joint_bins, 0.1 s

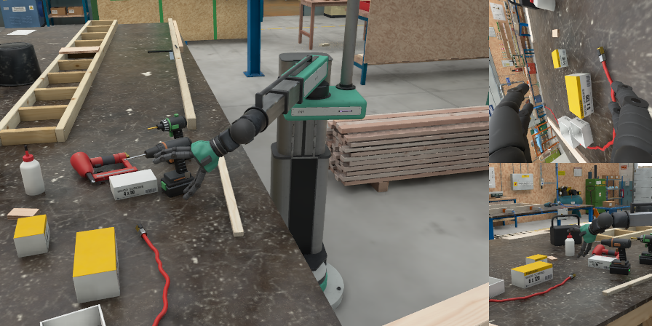R joints 25 131 170 -54 -67 -106, 766 -537 236, 3 -84 -54, -2 54 -84, 126, tips 18 -72 147, 18 72 148, -18 72 148, -18 -72 148. Torso joints 889. Camera 1999 -376 856, -90 4 -43, 4 100 0

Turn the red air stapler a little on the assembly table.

133 132 132 133 126 126 224 128 131 128 128 123 129 128 123 129 128 133 129 128
